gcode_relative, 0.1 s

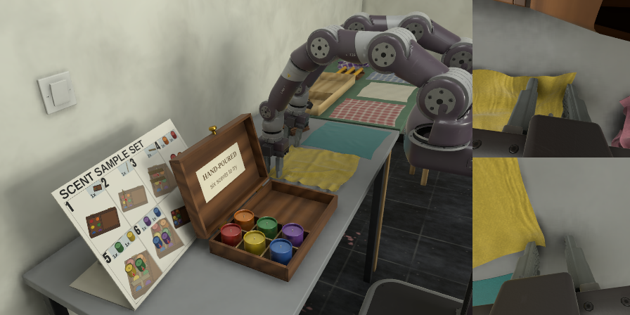R 574 -116 18, 13 5 -99, 99 1 13, 34. L 535 123 16, 1 -1 -100, 100 0 1, 34. Base. Camera 16 1147 650, 48 -75 -45, -85 -52 -6

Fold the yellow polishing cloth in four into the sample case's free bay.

T1 G91 G1 X-3.4 Y0.7 Z7.1 A0.0 B1.0 C0.0 S34.3
T2 G91 G1 X-3.1 Y0.1 Z8.1
